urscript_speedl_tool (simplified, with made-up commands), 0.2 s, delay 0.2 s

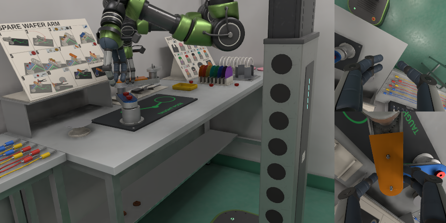R -183 255 1310, 0 100 0, 35 0 -94, 51, tips 0 -35 145, 12 34 146, -12 33 146. L -161 174 901, 0 100 1, -23 1 -97, 31, tips 0 25 145, 12 -24 146, -12 -24 146. Base. Camera 403, -2 30 95, 100 6 0

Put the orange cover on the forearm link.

right: speedl(in_tool([-0.001, 0.005, -0.003, -0.01, 0.00, 0.04]), a=5)
right: rq_move(182)
right: set_thumb([0.000, 0.000, 0.000])
right: set_index([0.000, 0.000, 0.000])
right: set_middle([0.000, 0.000, 0.000])
left: speedl(in_tool([0.000, 0.000, 0.000, 0.00, 0.00, 0.00]), a=5)
left: rq_move(192)
left: set_thumb([0.000, 0.000, 0.000])
left: set_index([0.000, 0.000, 0.000])
left: set_middle([0.000, 0.000, 0.000])
set_base([0.000, 0.000, 0.00])
